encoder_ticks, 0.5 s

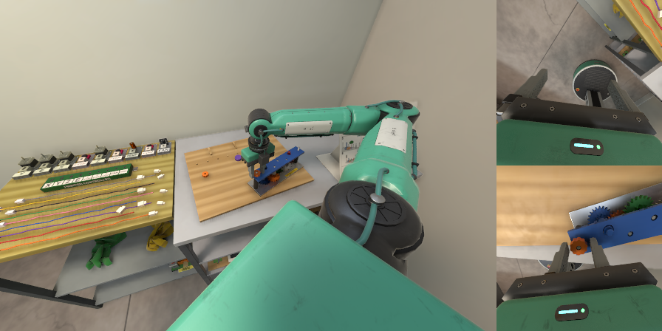R joints 84 86 -87 132 -92 88 59, 394 -398 116, 0 0 -100, -23 -97 0, 39. L joints 112 57 -97 109 105 -97 52, 534 299 267, 0 0 -100, 0 -100 0, 110. Torso joints 633. Base. Head -46 44. Camera 112 -59 578, 50 -51 -70, -72 -70 0
3005,3027,1056,3544,997,3046,2717,39,3320,2698,942,3283,3239,947,2635,110,633,0,0,2048,1528,2548

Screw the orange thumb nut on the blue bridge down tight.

2975,3024,1078,3543,991,3045,1983,39,3316,2699,940,3286,3236,951,2636,110,638,0,0,2048,1529,2548
